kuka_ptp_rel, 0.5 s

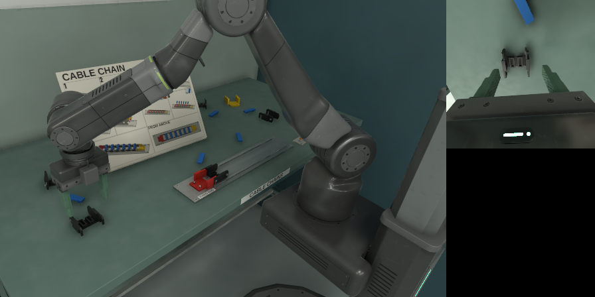R joints -64 51 69 0 59 56, 373 505 64, 0 -1 -100, 15 -99 0, 76. Torso joints 478. Base. Camera -262 686 593, 63 -59 -52, -65 -76 8

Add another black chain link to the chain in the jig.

PTP_REL {A1 -0.25, A2 1.07, A3 -1.44, A4 -0.12, A5 0.76, A6 1.95}
